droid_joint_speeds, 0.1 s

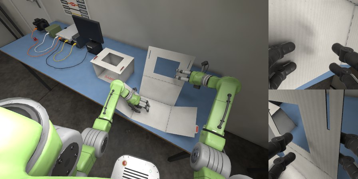R joints 12 -15 73 55 74 -90 90, 641 -135 243, 62 59 -51, 47 -80 -36, 62, tips 18 -39 147, 18 39 147, -18 40 146, -18 -39 147. L joints 2 -25 69 46 78 -113 125, 457 47 38, -1 -66 -75, -1 -75 66, 57, tips 18 36 147, 18 -36 147, -18 -36 147, -18 36 147. Torso joints 742. Base. Camera 102 18 758, 56 15 -81, 26 -97 0

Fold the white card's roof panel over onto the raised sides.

[0.27, -0.19, 0.07, 0.16, 0.97, -0.75, -0.41, 0.50, 0.000, 0.000, 0.000, 0.000, 0.000, 0.000, 0.000, 0.000, 0.000, 0.000, 0.000, 0.000, 0.00, 0.00, 0.00, 0.00, 0.00, 0.00, 0.00, 0.51, 0.000, 0.000, 0.000, 0.000, 0.000, 0.000, 0.000, 0.000, 0.000, 0.000, 0.000, 0.000, 0.000, 0.000, 0.000, 0.00]
